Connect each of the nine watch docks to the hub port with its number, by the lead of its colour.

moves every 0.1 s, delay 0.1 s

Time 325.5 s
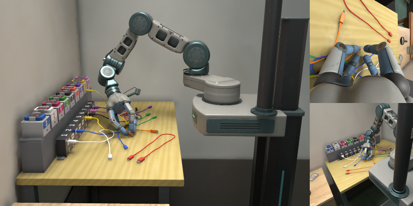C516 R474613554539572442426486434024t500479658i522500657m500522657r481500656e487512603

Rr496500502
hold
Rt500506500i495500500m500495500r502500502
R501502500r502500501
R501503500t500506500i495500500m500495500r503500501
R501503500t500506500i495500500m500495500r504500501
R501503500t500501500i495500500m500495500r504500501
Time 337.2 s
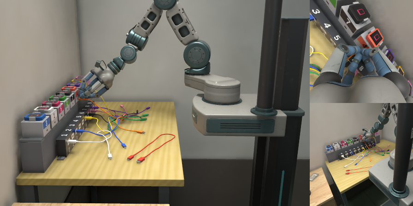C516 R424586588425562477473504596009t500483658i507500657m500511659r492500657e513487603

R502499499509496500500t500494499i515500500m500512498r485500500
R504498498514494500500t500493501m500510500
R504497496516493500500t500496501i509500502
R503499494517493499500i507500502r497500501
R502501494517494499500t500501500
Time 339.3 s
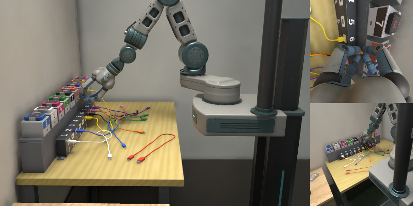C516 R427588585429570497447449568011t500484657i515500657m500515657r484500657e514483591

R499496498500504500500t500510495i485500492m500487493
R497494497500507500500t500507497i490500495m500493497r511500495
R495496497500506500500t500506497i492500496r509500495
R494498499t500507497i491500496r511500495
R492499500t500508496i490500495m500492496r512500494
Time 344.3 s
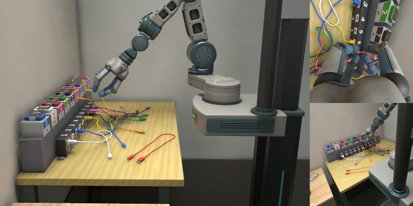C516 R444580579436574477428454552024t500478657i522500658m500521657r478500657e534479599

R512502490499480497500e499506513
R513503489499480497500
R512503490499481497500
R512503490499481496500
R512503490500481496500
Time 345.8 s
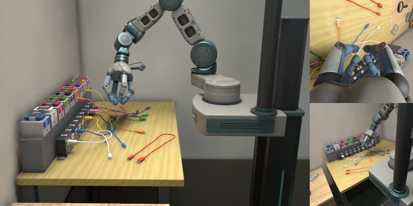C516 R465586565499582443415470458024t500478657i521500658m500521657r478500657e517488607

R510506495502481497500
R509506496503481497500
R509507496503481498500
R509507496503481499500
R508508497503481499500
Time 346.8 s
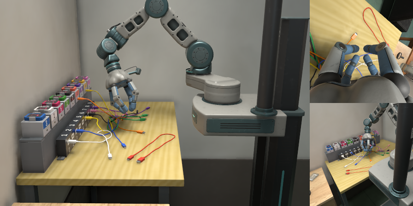C516 R474594563538586466462480410024t500478657i522500658m500522657r478500657e502496598

R502511501503484500500
R501510502502487500500
R500509502502490500500
R499507501502493501500
R499505501501496501500
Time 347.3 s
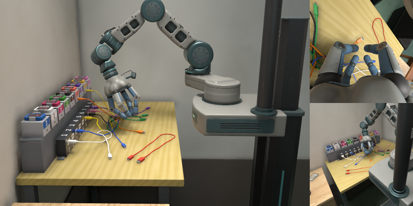C516 R475599564544587478483484403028t500476657i523500658m500523657r477500657e498499594

R500502501501498500500
hold
R500500500500500500500
hold
R501500500
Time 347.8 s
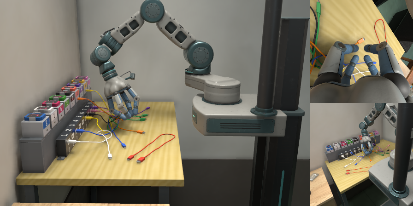C516 R475600564544587479485484402028t500476657i523500658m500523657r477500657e498499593

R503502498499500498500
R507505496498500496500
R510510494496501492500
R512514493494502489500
R511517494493502488500
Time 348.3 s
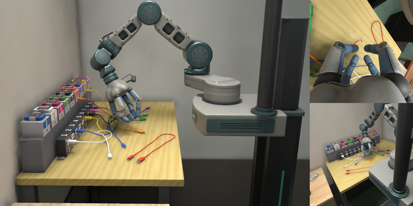C516 R479604562553581474482481403028t500476657i523500658m500523657r477500657e492504594

R509517496494501490500
R507515497496501493500
R505514498497501495500
R503512499
R501509499
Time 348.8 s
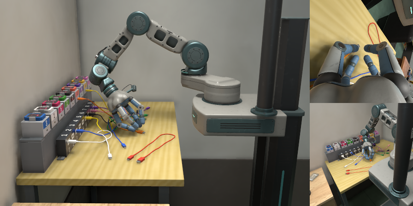C516 R483611560562572468478477405028t500476657i523500658m500523657r477500657e484513595

R500506499
R500504500
hold
hold
hold
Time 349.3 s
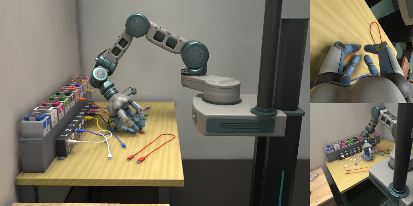C516 R483613560562572468478477405028t500476657i523500658m500523657r479500656e483514595

Rr497500502
Rr496500502
Rt500505500i494500500m500495500r502500501
R500501500r503500501
Rt500505500m500495500r504500501
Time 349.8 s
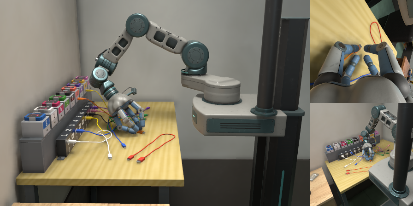C516 R483613560562572468478477405022t500480658i520500658m500520658r480500657e483514595

Rt500505500i494500500m500495500r504500501
Rt500501500i494500500m500495500r505500500
Ri494500500m500495500r506500500
Ri494500500m500495500r507500499
Rt500500499i494500499m500495500r507500499
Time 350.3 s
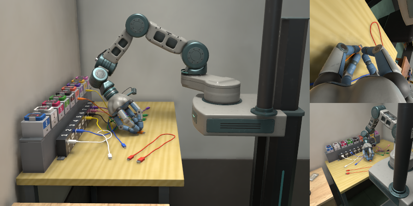C516 R483613560562572468478477405014t500480658i512500658m500514658r485500658e483514595

Ri494500499m500495500r507500499
Rm500494499r506500499
Ri495500499m500493499r507500499
Rt500509496i486500492m500486492r514500492
Rt500518491i474500482m500474482r526500482
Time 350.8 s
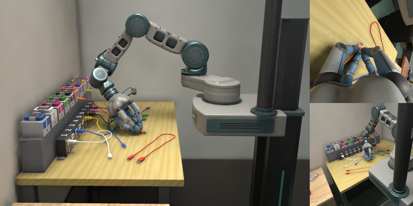C516 R483613560562572468478477405013t500480658i509500659m500511659r490500659e483514595

Rt500525486i465500472m500465472r535500472
Rr533500474
Ri468500475
R500501500m500466474
hold
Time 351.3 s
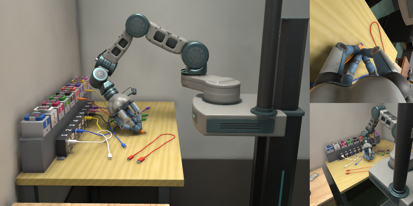C516 R483613560562572468478477405011t500480658i507500657m500510658r492500657e483514595

hold
hold
R500501500
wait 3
R500500500
R500498500
R500496500
R501495500
R501493499e504497501
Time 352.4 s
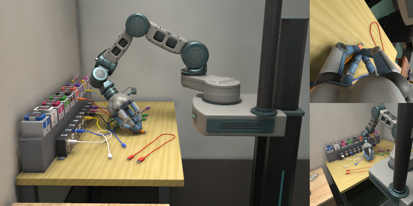C516 R483612560562572468478477405011t500480658i507500657m500510658r492500657e484513595

R502488499e505495501
R503485498
R505484498
R505487498
R504490498
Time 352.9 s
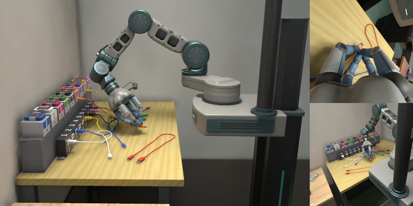C516 R484606559561572468478477405011t500480658i507500657m500510658r492500657e487508595

R502494498
R501498499
hold
hold
R500498499500502500500
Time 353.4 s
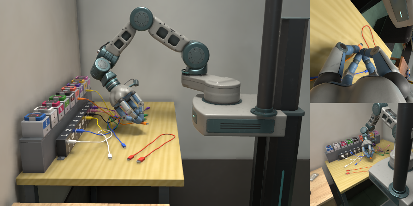C516 R485604559562572468478477405011t500480658i507500657m500510658r492500657e488507595

R501496498501505499500
R500493498501510499500
R500492496501513499500
R498491495501516499500
R497491495501519499500
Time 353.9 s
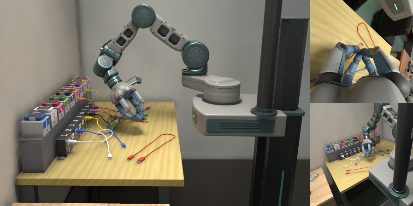C516 R485600557556572458460479411011t500480658i507500657m500510658r492500657e491503597

R496492495501520499500
R495493495501519499500
R494494495502519498500
R493495496501519498500
R493495496501519498500
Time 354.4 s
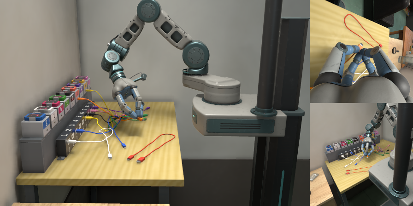C516 R481597554540572443431483430011t500480658i507500657m500510658r492500657e496498601

R492495496501519498500
R492496496501520498500
R491497497501520498500
R491497497500519498500
R491497497500519498500
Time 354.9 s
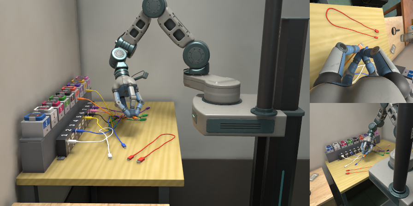C516 R476595551520572434410487458011t500480658i507500657m500510658r492500657e502494603

R491498498500519498500
R491498498500519498500
R490498498500519498500
R490498498500519498500e513494500
R489499499500519498500
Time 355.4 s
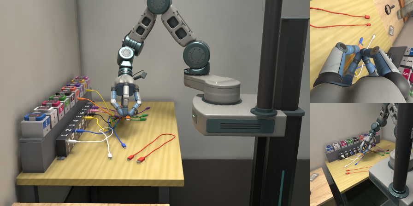C516 R471594550499572430401491492011t500480658i507500657m500510658r492500657e507491604

R490499500500519498500
R489500499500520498500
R489500499500520498500
R489500500499519498500
R489501500499519499500
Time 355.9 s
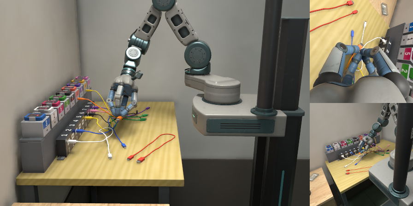C516 R464594550478572434404495527011t500480658i507500657m500510658r492500657e511487602

R489502501500519499500e511497494
R490501501499519498500e514499495
R490500502499519498500e513499494
R489502502499519498500e511498492
R488502502499519499500e509500491
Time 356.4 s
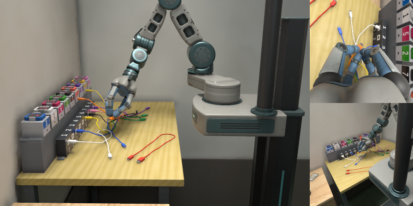C516 R458595551459572445419499559011t500480658i507500657m500510658r492500657e517487598

R489502502498520499500e508499489
R489503503498520499500e507499488
R489504502499519499500e505500486
R489504503499519499500e504500485
R489505503499520499500e502501483
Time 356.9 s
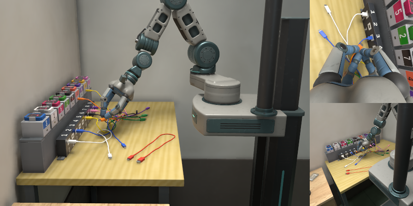C516 R451596552443572460444503583011t500480658i507500657m500510658r492500657e520487592

R489506503498520499500e499502481
R489506504498520499500
R488507504498520499500
R488508504499519499500
R489508503499517500500
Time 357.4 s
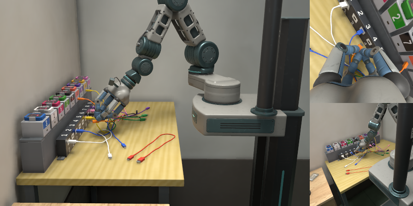C516 R445600555434572479477507597011t500480658i507500657m500510658r492500657e517488581

R490508503499515500500
R489509503499511500500
R488510502500506500500
R489508501500503500500
R493506500
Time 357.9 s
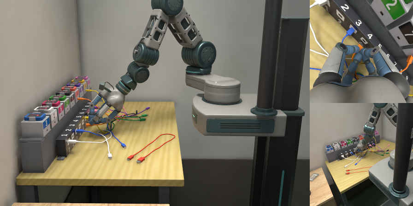C516 R439604556431572489493508599011t500480658i507500657m500510658r492500657e512493575

R497503500
hold
hold
R498500499501501500500
R495500499502503501500
R495500498
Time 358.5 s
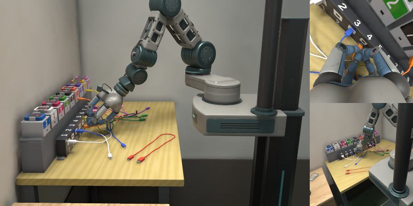C516 R437605556431572491495507600011t500480658i507500657m500510658r492500657e510494573

R496499499
R496499501
R496500501
R496500500
R496500500
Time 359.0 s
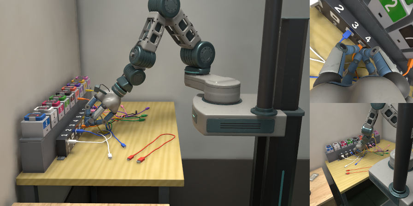C516 R435605556430571492496507600011t500480658i507500657m500510658r492500657e509494572

hold
R497500500
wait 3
R496500500
hold
R495500501
R494500501
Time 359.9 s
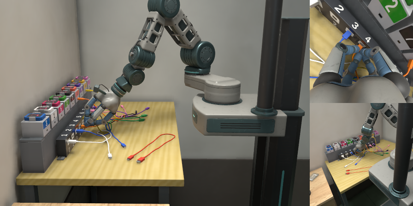C516 R435605556431572492496507600011t500480658i507500657m500510658r492500657e509494572

R494499501
hold
hold
hold
R493499500501501499500
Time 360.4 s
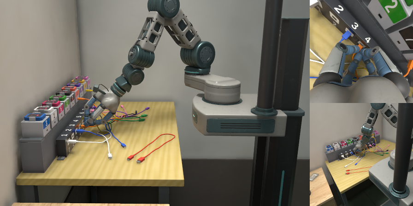C516 R435605556431572492495507600011t500480658i507500657m500510658r492500657e509494573

R491498500502501497500
R491499500502500498500
R491499500i468500475
hold
hold
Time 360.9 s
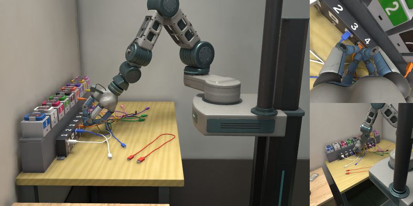C516 R433605556434575494495504600011t500480658i507500657m500510658r492500657e508494573

hold
hold
R498500500
R500500500t500524486i469500475r531500476
R501500500t500518490i478500484m500476483r521500484
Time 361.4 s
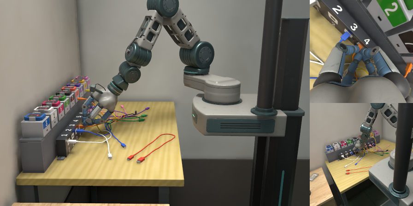C516 R433605556433574494495504600011t500480658i507500657m500510658r493500657e509494573

Rt500507496i499500495m500495494r501500495
Rt500498499i514500500m500510499r487500500
Rt500497500i515500501m500511500r485500501
Rr485500503
hold
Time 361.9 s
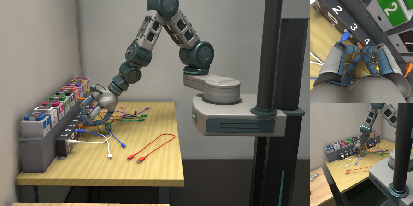C516 R433604556433574494496504600023t500478657i520500657m500520657r481500656e509494573

Rr493500502
Ri503500501
hold
Ri504500501
hold
R501499501i505500502
R503497500
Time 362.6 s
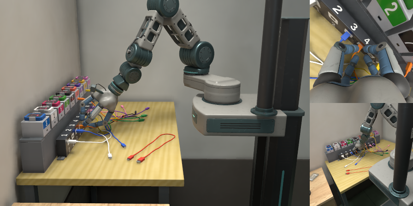C516 R434604556433574494496504600026t500477657i521500657m500522657r476500657e509493573

R506494500
R510492500r498500501
R514489499i499500500r499500501
R516488499i498500499r501500500
R515487499r502500500
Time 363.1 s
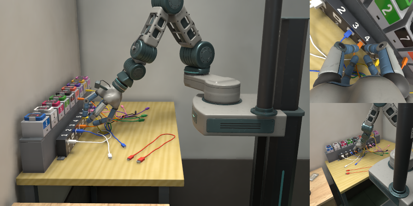C516 R439600556433574494496504600026t500477657i524500658m500522657r475500658e515489574

R513490500r503500499
R510493500
R505496500
hold
hold
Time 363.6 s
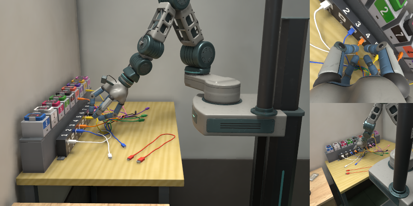C516 R444596556433574494496504600026t500477657i523500657m500522657r477500657e519487576

R505498498500498499500i499500500m500499500r501500500
R511496496501495499500t500504499i494500498m500494498r506500498
R518494493502491499500t500501500i499500500m500499500r501500500e516494509
R522493488502487498500t500503499i496500498m500496498r505500498e521495513
R526493481502484497500t500499501i502500501m500502501r498500501e522494513
R528493476503482497500e522495511
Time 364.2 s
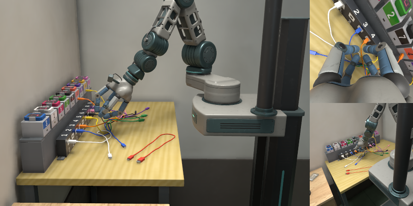C516 R452594552436576486481502598020t500480657i520500656m500519656r481500656e528484581

R528495473504481497500i502500501
R527495473504481497500
R525496472504482497500
R524497471504482497500
R525498471504481498500
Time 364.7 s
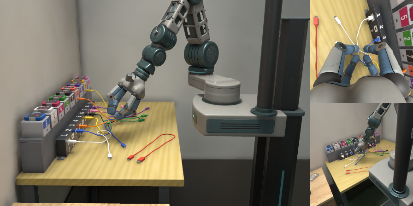C516 R467591537447580472449497586023t500478658i521500657m500521657r479500657e534481583

R524499472504481499500
R522500473504482499500
R522501472505482499500
R521502473505482499500
R521503474504481500500
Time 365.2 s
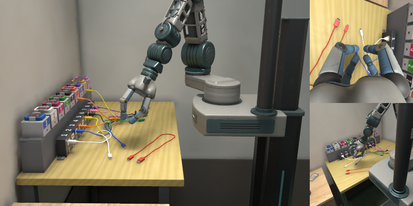C516 R480591522459584463424491564023t500478658i521500657m500521657r479500657e534480581

R519505475504481500500
R518507477504482500500t500498500i502500500m500503500r498500500
R515509480504483501500
R512510484504484501500m500502500
R508511489503487501500
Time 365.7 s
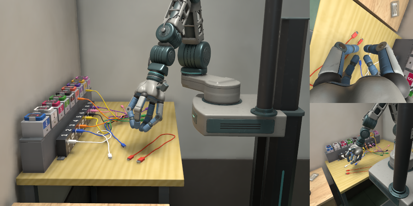C516 R490595510471586458407486535027t500477658i523500657m500523657r477500658e530482575

R505512493502490501500
R503510497501493500500
R501506499501496500500
R500503500
hold
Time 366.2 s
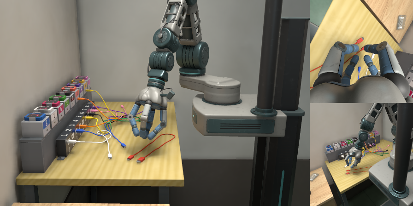C516 R492600508477588458403484521028t500476658i523500657m500523657r477500658e527483571

hold
hold
R498502497498500501500
R496505493496500502500
R494510490492499505500
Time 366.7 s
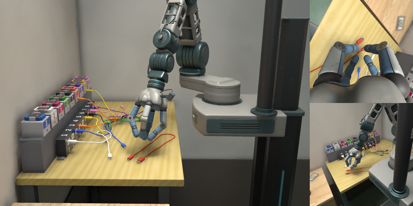C516 R491601506475586455404483521028t500476658i523500657m500523657r477500658e526484569

R493515488489499507500
R494517490488499507500
R495517492489499506500e488520484
R496515494491499504500
R498513496494499502500
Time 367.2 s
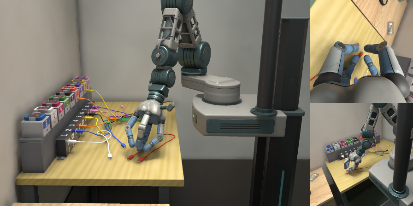C516 R488609501468574440405478523028t500476658i523500657m500523657r477500658e520493560

R498512498
R499510499499500501500
R500506500
R500503500
R500502500
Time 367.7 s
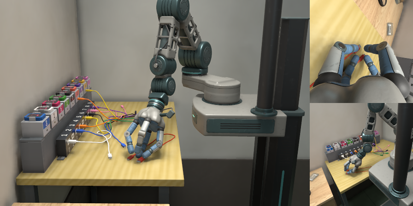C516 R488613500468571438405477523028t500476658i523500657m500523657r478500657e518496557

hold
Rr497500501
hold
Rt500506500i495500500m500495500r502500501
Rr503500501
R500501500t500506500m500495500r503500501
Rt500506499i495500500m500495500r504500500
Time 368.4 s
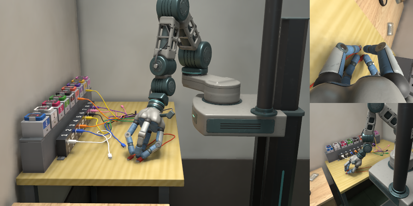C516 R488613500468572438405477523018t500482658i519500657m500519658r481500657e517497557

Rt500501499i495500500m500495500r505500500
Ri495500500m500495500r505500500
Ri495500500m500495500r506500500
Ri495500500m500495500r506500499
Ri495500500m500495500r507500499
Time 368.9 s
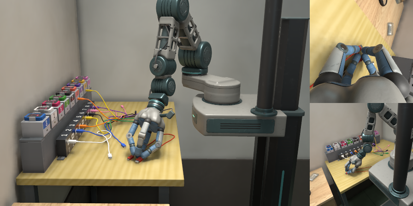C516 R488613500468572438405477523013t500481658i513500658m500513658r486500658e517497557

Ri495500500m500494500r507500500
Ri494500499m500494499r506500499
Rt500502499i496500499m500496499
Rt500510495i485500491m500485491r515500491
Rt500519490i473500482m500472481r527500482
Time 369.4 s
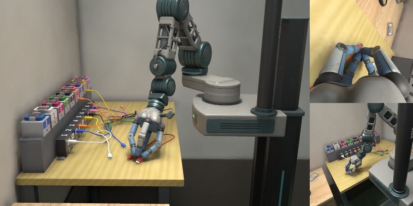C516 R488613500468571438405477523011t500480658i510500658m500511659r489500659e517497557

Rt500525485i465500473m500464472r535500473
Ri467500474
R500501500
hold
Rt500520489i475500482m500472480r526500481
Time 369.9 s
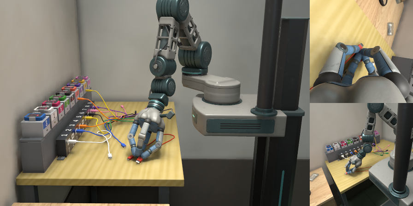C516 R488613500468571438405477523010t500480658i508500657m500510658r491500657e517497557

Rt500518491i479500486m500476484r522500485
R500501500t500513494i486500491m500483489r515500490
hold
Rt500514493i483500489m500480488r517500489
Rt500516492i480500487m500477486r521500487
Rt500519490i477500484m500474482r524500484
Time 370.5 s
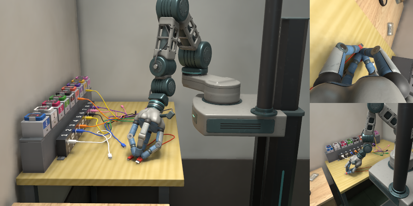C516 R488613500468571438405477523011t500480658i508500657m500510658r491500657e517497557

R500499500t500521488i474500481m500471479r527500481
R500497500t500523487i471500479m500468477r530500478
R500495499t500522487i473500480m500469478r528500479
R500494499t500516492i481500488m500477486r521500487
R499491499t500513494i486500492m500482490r515500491
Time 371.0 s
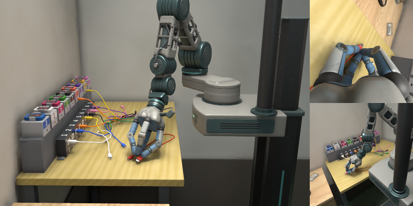C516 R488612500468572438405477523011t500480658i508500656m500510658r491500657e518496558

R498486498
R498484496i485500491
R498484495
R498488495
R498493497
